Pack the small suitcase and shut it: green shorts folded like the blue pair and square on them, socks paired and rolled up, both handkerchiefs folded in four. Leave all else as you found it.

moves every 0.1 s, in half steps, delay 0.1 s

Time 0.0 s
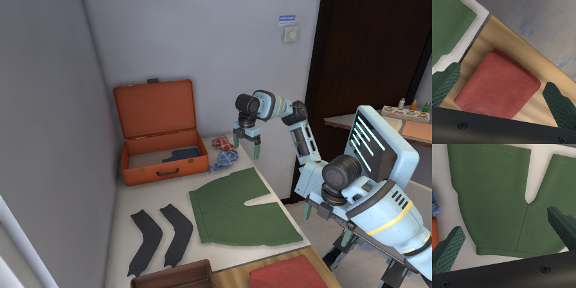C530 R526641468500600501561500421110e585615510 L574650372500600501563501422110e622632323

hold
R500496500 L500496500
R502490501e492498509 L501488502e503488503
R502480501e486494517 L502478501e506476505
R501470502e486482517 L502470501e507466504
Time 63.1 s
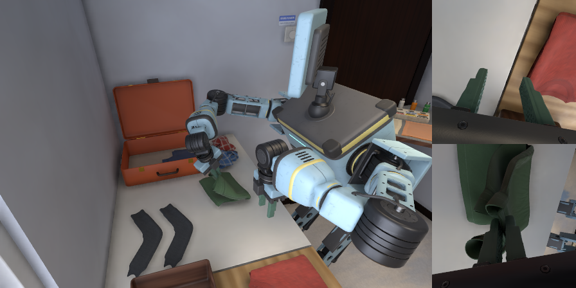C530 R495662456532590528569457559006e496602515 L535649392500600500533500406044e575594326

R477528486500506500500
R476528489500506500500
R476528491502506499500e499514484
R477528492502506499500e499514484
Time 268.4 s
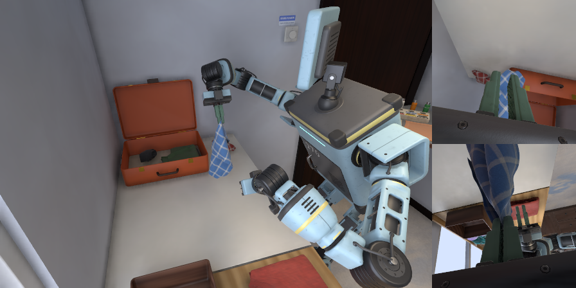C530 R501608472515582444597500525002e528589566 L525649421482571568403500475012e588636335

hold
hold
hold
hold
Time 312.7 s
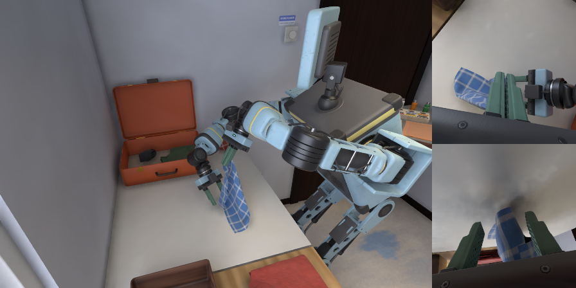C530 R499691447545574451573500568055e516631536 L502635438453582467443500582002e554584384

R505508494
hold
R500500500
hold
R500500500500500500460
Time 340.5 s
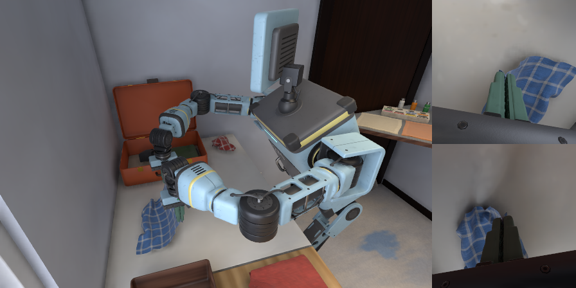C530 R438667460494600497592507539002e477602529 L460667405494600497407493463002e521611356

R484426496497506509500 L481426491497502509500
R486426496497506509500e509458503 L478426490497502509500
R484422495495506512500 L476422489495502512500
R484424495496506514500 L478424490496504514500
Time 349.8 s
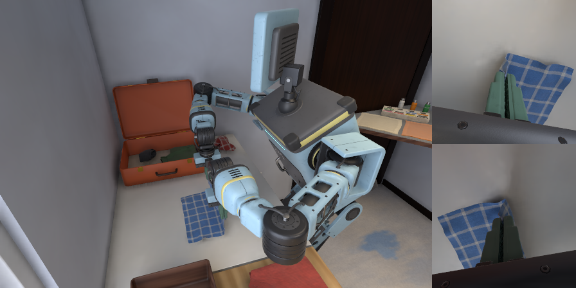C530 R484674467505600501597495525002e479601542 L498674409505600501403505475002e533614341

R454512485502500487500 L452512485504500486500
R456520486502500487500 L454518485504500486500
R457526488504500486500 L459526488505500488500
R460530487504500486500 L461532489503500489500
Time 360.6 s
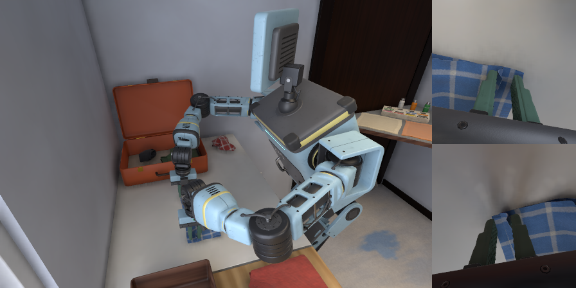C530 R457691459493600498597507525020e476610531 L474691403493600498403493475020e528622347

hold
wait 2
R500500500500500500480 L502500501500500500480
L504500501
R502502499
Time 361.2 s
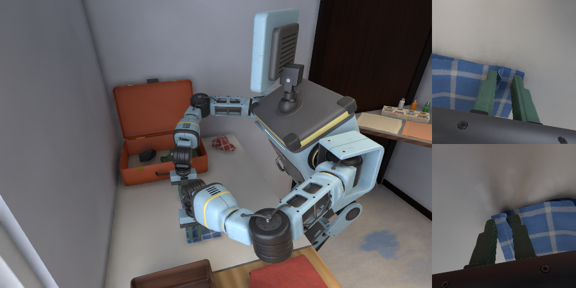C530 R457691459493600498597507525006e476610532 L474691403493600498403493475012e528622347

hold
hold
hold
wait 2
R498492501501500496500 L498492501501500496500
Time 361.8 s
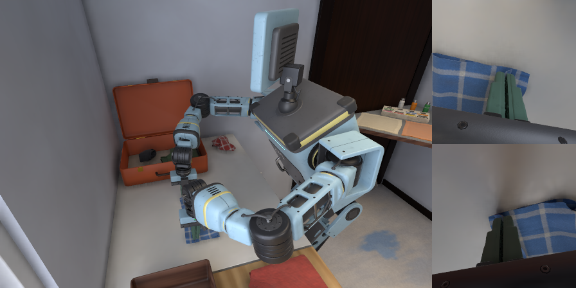C530 R457691459493600498597507525001e476610531 L474691403493600498403493475002e528622347

R498482501501500491500 L496484499501500491500
R500474500504500486500 L496474499504500486500
R502470499505500482500 L496470499505500482500
R502466501504500480500 L498466499507500481500
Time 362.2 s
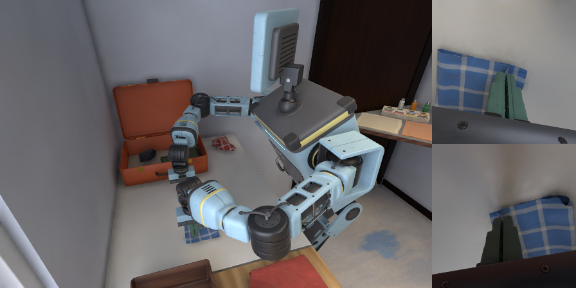C530 R457686459503600501597497525001e476609530 L473687402503600501403503475002e526620349

R504466501504500480500 L502466501506500479500
R507466502506500479500 L504464501504500480500
R509466503506500479500e500490485 L504464501504500480500
R509472503505500484500e501488489 L504472501505500484500
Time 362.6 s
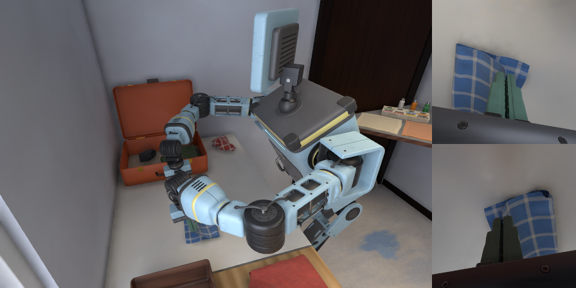C530 R459679460518598504595481525001e476608528 L474679402518598504405518476002e524618352

R507480502503500489500 L504482501505500488500
R504490501 L502490501502500493500
R502498501501500498500
L500500500
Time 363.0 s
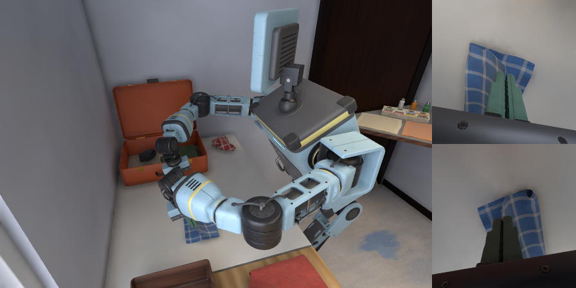C530 R460676460523597506594476524001e476607527 L475676403523597506406524476002e523617353

hold
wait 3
R500500500501500496500 L500500500501500496500
R500502500503500489500 L500502500503500489500
R498504501504500484500 L499504498504500484500
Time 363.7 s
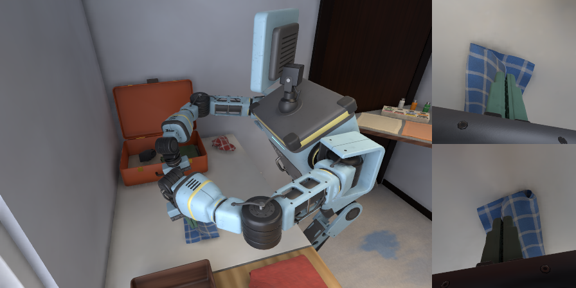C530 R460676460525596507593474524001e476608525 L475676403525596507407526476002e522618354

R498504501505500482500 L499504498505500482500
R501502502504500480500 L499502498504500480500
R501504502504500480500 L499502498504500480500
R501502502504500480500 L500502500506500479500
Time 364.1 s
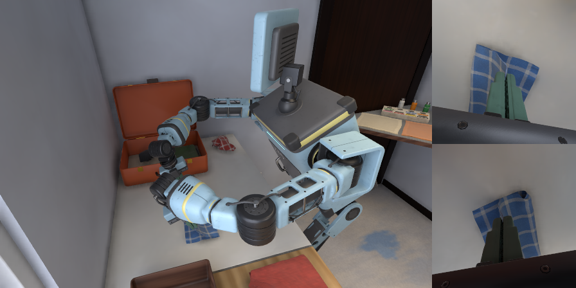C530 R460677461539592510589460523001e476612520 L474677402539592510411540477002e519620359

R501502502505500482500 L499504498505500482500
R500502500505500484500 L499502498504500484500
R498502501503500489500 L500500500503500489500
hold
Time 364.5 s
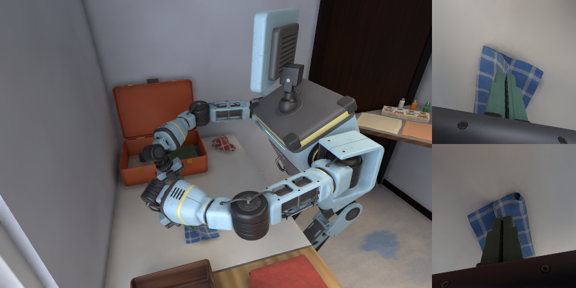C530 R459678461550586513583448521001e476615515 L474677402550586513417552478002e517622365

hold
hold
R500500500502500499500
hold
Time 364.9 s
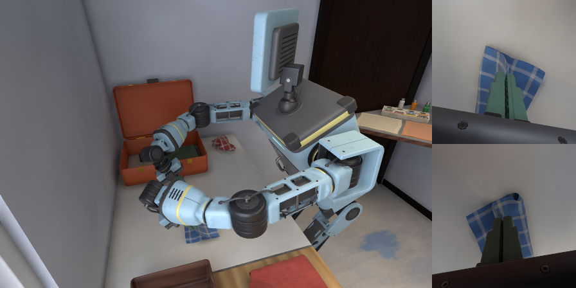C530 R459678461551585513582447521001e476615515 L474677402551585513418553479002e517622365

hold
hold
hold
R500500500494502500500 L500500500504498501500e502494493
R500498500489506499500 L499500498509494503500
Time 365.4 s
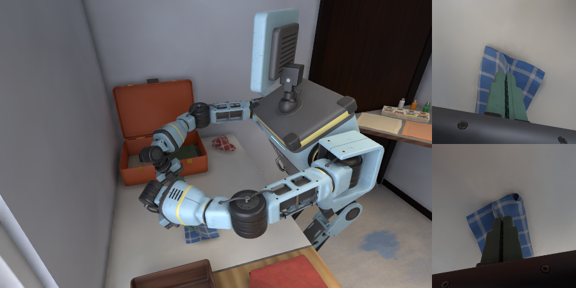C530 R459678461551585513582447521001e476615516 L474678402551585513418553479002e517621364

R500498500485510498500e497498532 L500498500515490508500
R500498500481510500500 L500498500517490509500
R500498500479510500500 L500498500517490509500
R500500500479512498500 L501498502517488509500
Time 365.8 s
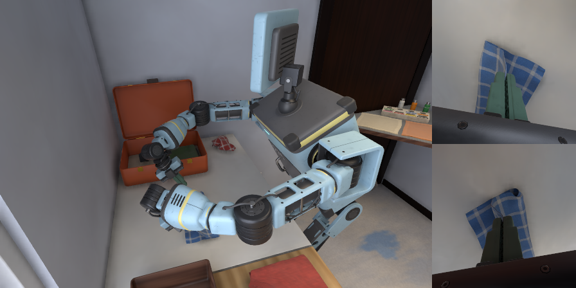C530 R459677461552586499584450522001e476616524 L474677402545586526416550479002e521623357

R500498500480512498500 L500500500519488509500
R500498500481510500500 L500498500519490509500
R500498500483508499500 L500498500514490506500
R500500500489506499500 L500498500510492505500
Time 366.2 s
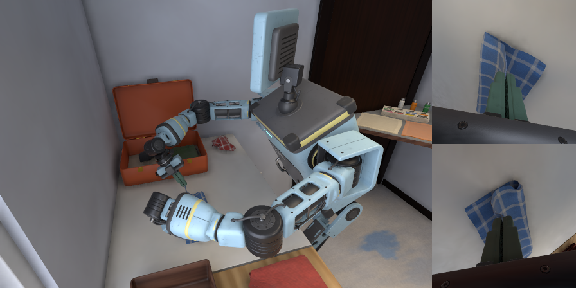C530 R459677461551584482585453522001e476618533 L474677402536584541415548478002e526625350

R500500500494504500500
hold
R500500500
hold
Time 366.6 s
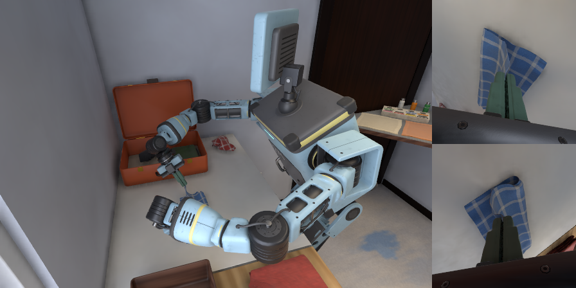C530 R459677461551583478586453522001e477618534 L474677402534583544414547478002e527626349

hold
hold
R496506499502500499500 L493508498499502498500
R491514499504498499500 L489516497498502499500
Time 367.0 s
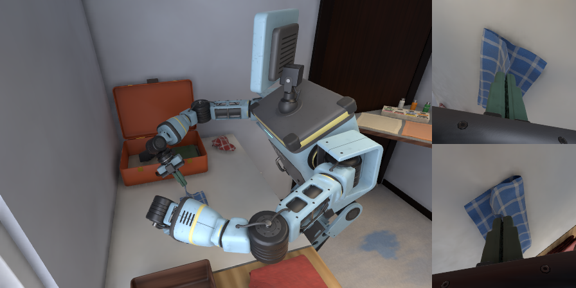C530 R459677461551583478586453522001e477619534 L474677402534583544414547478002e526626350

R489524497506496500500 L484522496495502497500
R489528497506496500500 L480526496494502495500
R487530498508496500500e501506468 L479530494493504496500
R487532498508496500500e499506463 L482532495493504496500
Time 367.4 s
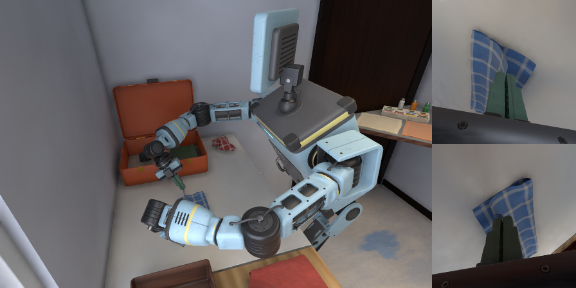C530 R457683460552584483585452522001e476621527 L470683401538584540415548478002e522628356

R488532495509496501500 L486532496493504496500
R491532497509496501500 L491534497493506496500
R493526498508496500500 L494528500493504496500
R496520499506496500500 L498520501495502497500
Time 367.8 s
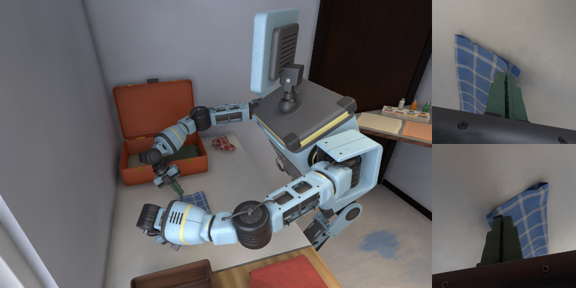C530 R454689459552585490584450522001e476623520 L468689400541584534416550478002e518630364

R498510501 L499510498496502499500
R500504500
hold
hold
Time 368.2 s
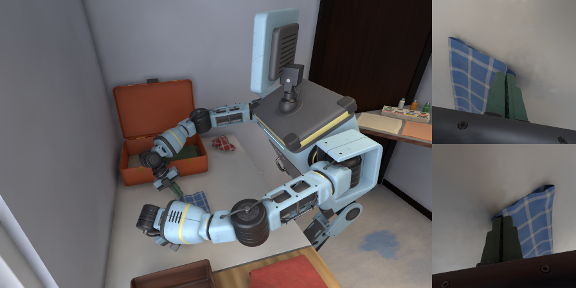C530 R454691460552585492584451522001e477624518 L467691400542585532416550478002e518630365

L500500500502500499500
hold
R500498500 L501498502
R507488502499500502500 L505488503499500504500
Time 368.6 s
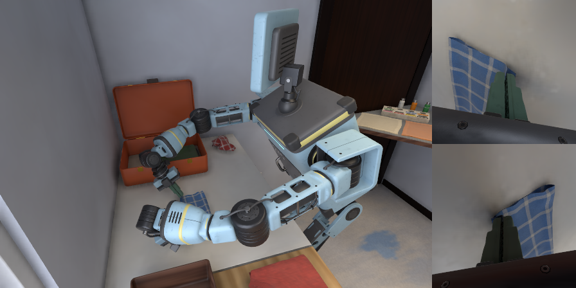C530 R454691459552585492584451522001e477624518 L467691400542585532416550478002e518630365

R514474504497502505500 L509476503499498509500
R523464506495502510500 L518464503499498511500e523476451
R530460508493502512500 L526460504500498513500e531472443
R535460510493502512500 L531460507500498515500
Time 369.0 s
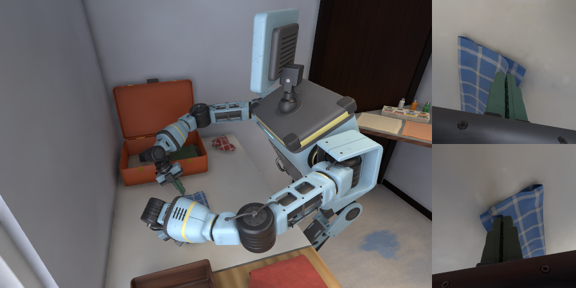C530 R459684461546588488588458523001e476619529 L471684401535588532413543477002e523626355

R536462510494502514500e505466557 L534462508500500515500
R538464509493500517500e509462556 L536464510497500518500
R539468511494500521500 L540468509496500520500
R541470512494500521500 L543468510494500523500
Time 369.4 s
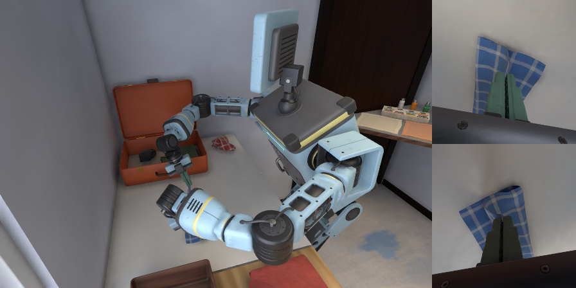C530 R467676463533593484593471524001e478611542 L479676403522593530408530476002e531621344

R543474512496500520500 L543474512494500521500
R545478511496500520500 L543478512494500521500
R547484511494500521500 L546484513496500520500
R548492513494498523500 L546492513494500521500
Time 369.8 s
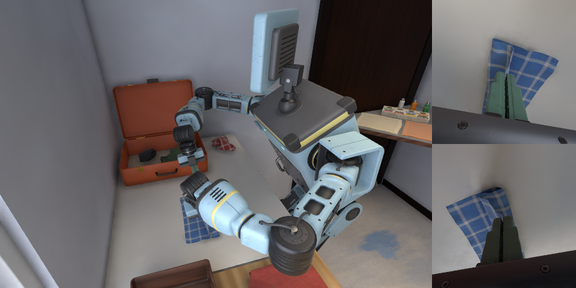C530 R477671465519596480596487524001e481606552 L489671406506596527404513475002e539618336

R548498513494500523500e514480531 L545500511494500523500e532488476
R550504514494500523500 L545504509494500523500
R550506514494500523500 L545506509494500521500
R548510513496500520500 L543512512494500521500
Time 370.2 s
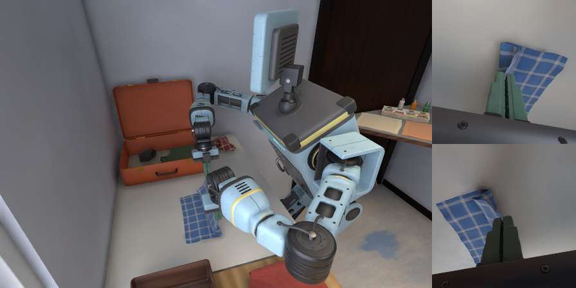C530 R488671468502597475597505525001e484603558 L499671408490597522403496475002e546617331

R545514511495500518500 L539514511493500519500
R536514510496500516500 L531514507496500516500
R528512508497500511500 L523512506497500511500
R514506504 L511506503
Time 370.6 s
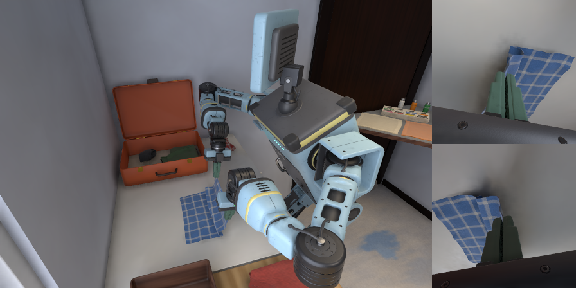C530 R496674470491596472596516524001e485605559 L506674410478596519405483475002e549619329

hold
R498500501501500502500 L500500500
hold
hold
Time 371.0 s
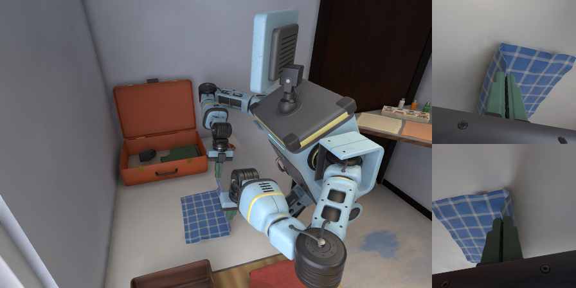C530 R496674471490596472595518525001e485605559 L506674410478596519405483475002e549619329

hold
hold
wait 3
R488498495500500494500 L491498497501500496500
R472498492503500489500 L479498494503500489500
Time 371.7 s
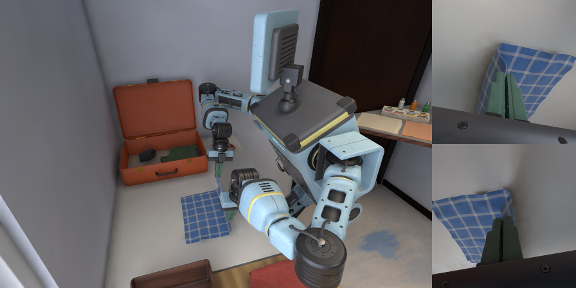C530 R496674471490596472595517525001e485605559 L506674410478596519405484475002e549619329

R459498489505500482500e496492493 L466498492505500484500
R452498487506500477500 L459498489506500479500
R450498486506500477500 L455498489506500477500
R450500486506500477500 L455500489506500477500
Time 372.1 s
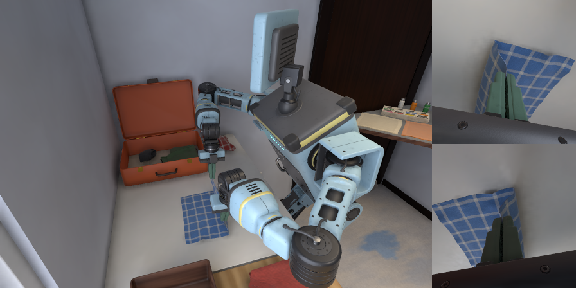C530 R487674468504597476597503525001e483604556 L499674408492597523403498475002e545618332

R450504488506500477500 L455504491508500479500e471498521
R455510489506500477500 L457508490508500479500
R457518488506500477500 L457516488506500477500
R457526488506500477500 L457526488505500475500
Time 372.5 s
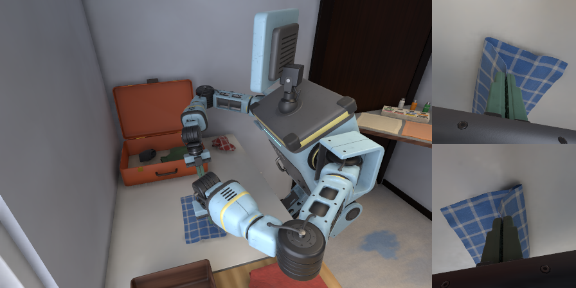C530 R477675465520596480596485525001e480608549 L489675406508596528404515475002e538619337

R457526488506500477500 L455528489506500477500
R457526488506500477500 L457526488506500479500
R459528489507500481500e488522447 L459528489502500480500
R459532489507500483500e488524439 L459530489501502483500
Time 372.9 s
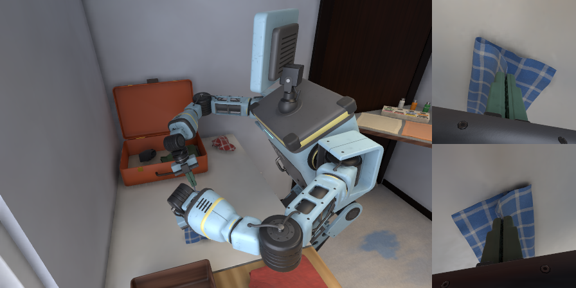C530 R467681463537592484592468524001e477614539 L479681403524592531408532476002e529624346

R457534490508498485500e491528438 L459534489501502483500
R462536491506498486500e492532433 L463536488501500483500
R468530491505500488500 L470530492500500487500
R477522494504500493500 L480522496500500492500
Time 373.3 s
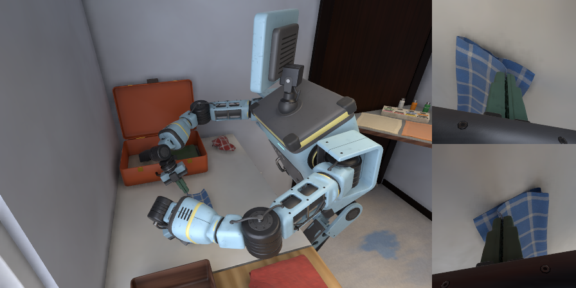C530 R459688461547587490587456523001e476620526 L471688401537588532413544478002e521628358

L491512497
R498502499
L499500498500500500500
hold
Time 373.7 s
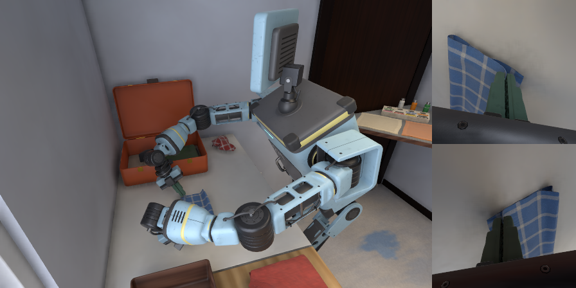C530 R457690460549587491586454522001e476622523 L469691400539587531414547478002e520629360

hold
hold
R498502499 L494502500
R496506499 L487504498
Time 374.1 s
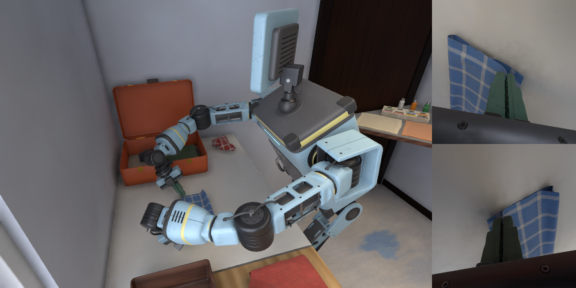C530 R456691460549587491586454522001e476622523 L469691400539587532414547478002e520629361

R496506499
L498502499
hold
hold
hold
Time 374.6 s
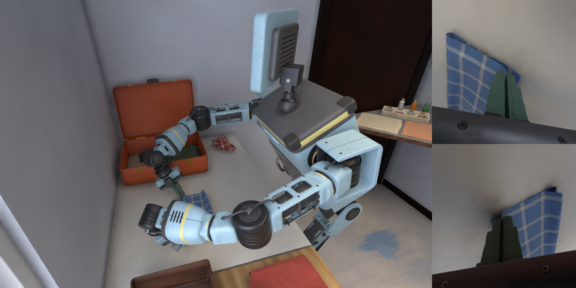C530 R456691460549587491586454522001e476622522 L468691400539587531414547478002e519629362

R500500500502500499522 L500500500500500500522
hold
hold
hold
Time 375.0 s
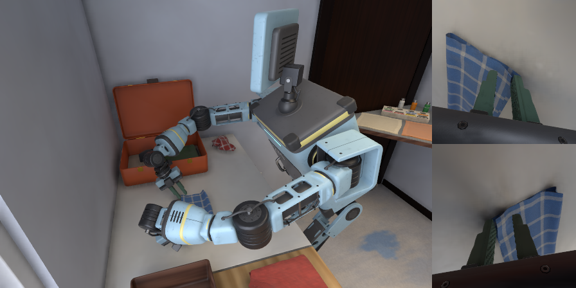C530 R456691460549587492586453522023e476622522 L468691400539587531414547478024e519629362

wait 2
R498498501 L498498501
R492490502 L493492496
R486482502 L489482491
R480472504 L486472488
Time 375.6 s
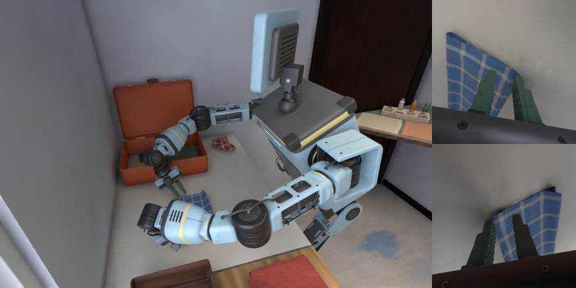C530 R454689460549587492586453522023e476622521 L466689399539587532414547478024e518628363

R480466504 L483466486
R484462503500500506500 L488464489495502506500
R492464500500498515500 L493464496491502513500
R499466498501498523500 L498466499487502521500e517464461
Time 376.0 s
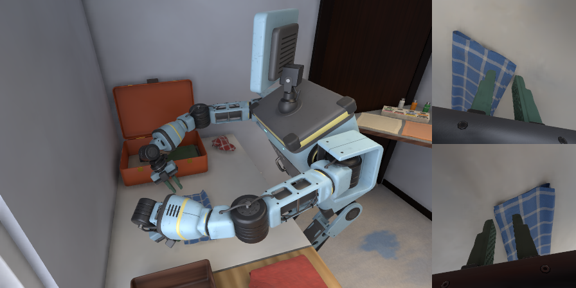C530 R451682461545589492588458522023e476617522 L463682397535589529412542477024e518624362

R505470496500496527500 L502470501486502523500
R507476496499498523500e500462527 L505476503489502520500
R507484496501498516500 L504484505491502513500
R504492499500498508500 L502492501496502507500
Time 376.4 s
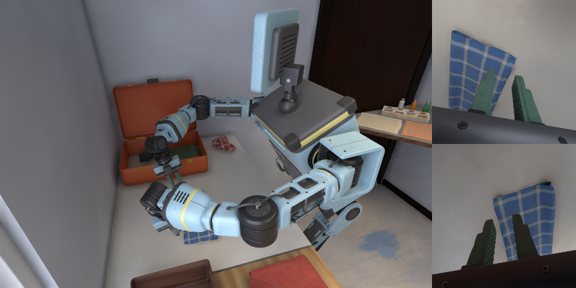C530 R452677460529595493593473524023e476610528 L464677398522595520407527476024e522618355

L501498502499500502500
hold
L500500500
R502500499500502500526 L500500500500502500527
